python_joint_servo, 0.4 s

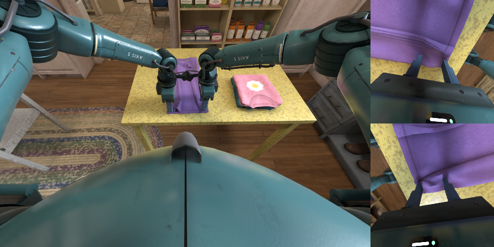R joints 94 15 -119 74 -76 64 141, 520 -80 818, -2 1 -100, 100 6 -2, 51. L joints 100 10 -129 76 -68 57 149, 512 67 817, 0 0 -100, -100 -5 0, 49. Torso joints 365. Base. Head 0 56. Camera 99 0 1281, 56 0 -83, 0 -100 0
right.servo_j([1.644, 0.264, -2.084, 1.297, -1.329, 1.125, 2.464])
right.gripper.move(0.051)
left.servo_j([1.745, 0.177, -2.257, 1.331, -1.195, 1.001, 2.597])
left.gripper.move(0.049)
torso.move(0.365)
base.move(0.000, 0.000, 0.000)
head.move(0.002, 0.979)

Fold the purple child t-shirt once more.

right.servo_j([1.639, 0.265, -2.086, 1.296, -1.332, 1.120, 2.462])
right.gripper.move(0.047)
left.servo_j([1.740, 0.175, -2.260, 1.327, -1.197, 0.997, 2.597])
left.gripper.move(0.046)
